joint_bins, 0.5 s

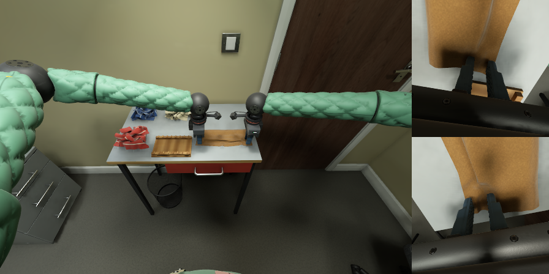R joints 85 49 -103 112 79 -76 -24, 698 -203 821, 0 0 -100, 100 0 0, 22. L joints 89 30 -109 107 83 -72 -12, 699 28 820, 0 0 -100, -100 0 0, 20. Torso joints 662. Base. Head 0 46. Camera 147 -2 1421, 69 0 -73, 0 -100 0

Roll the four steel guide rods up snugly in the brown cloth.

126 128 128 127 127 129 128 51 127 128 127 127 127 129 128 46 128 128 128 128 128 128
